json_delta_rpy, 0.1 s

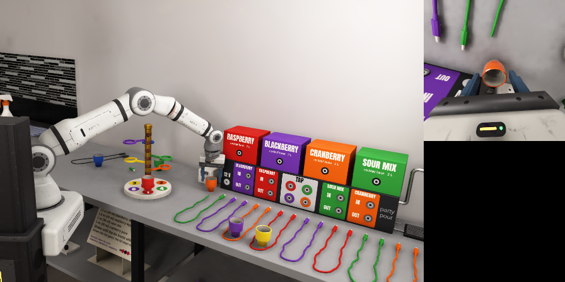R 462 -605 919, 18 -2 -98, 14 99 1, 66. Base. Camera -1110 -522 1518, 97 -5 -26, -4 -100 5

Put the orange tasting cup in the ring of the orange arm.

{"arm": {"position": {"x": -0.4, "y": 0.3, "z": -2.7}}}
